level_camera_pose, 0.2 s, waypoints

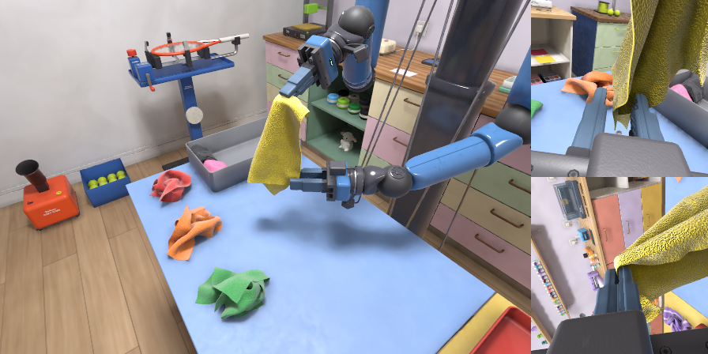R 41 237 584, -69 45 -56, 36 89 28, 2. L 59 435 545, -99 5 14, 14 0 99, 27. Base. Camera 607, -2 62 79, 100 3 0
R510559396431545444536589528002 L515609386401505514514500599027 B500500500

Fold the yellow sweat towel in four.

R510559396431545444536589528000 L515609386401505514514500599003
